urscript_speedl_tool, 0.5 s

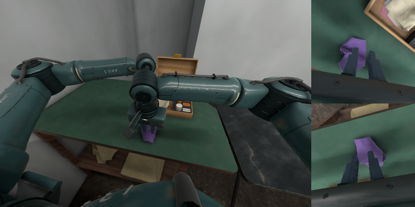R -25 326 246, 0 98 17, -98 -4 21, 20. L -24 325 357, 5 100 1, 99 -5 15, 20. Base. Head 13 39. Camera 407, 0 63 78, 100 0 0

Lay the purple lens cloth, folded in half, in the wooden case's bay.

speedl(in_tool([0.009, 0.000, 0.012, 0.01, 0.04, 0.00]), a=5) # right
rq_move(208) # right
speedl(in_tool([-0.007, -0.006, 0.014, 0.01, -0.01, -0.02]), a=5) # left
rq_move(208) # left
set_base([0.000, 0.000, 0.000])
set_head([0.00, 0.00])
